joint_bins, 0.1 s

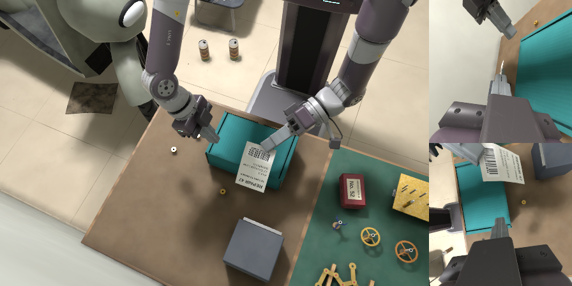R joints 0 70 -13 81 -143 -49 63, 569 -89 145, -1 46 -89, 100 1 0, 0. L joints -2 41 44 91 -37 -67 -73, 547 51 166, 75 -57 -34, -41 1 -91, 0. Torso joints 788. Base. Camera 879 135 926, -35 -25 -91, -41 91 -9

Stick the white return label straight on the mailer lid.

128 128 128 128 128 128 128 0 120 122 136 137 138 116 120 0 128 128 128 128
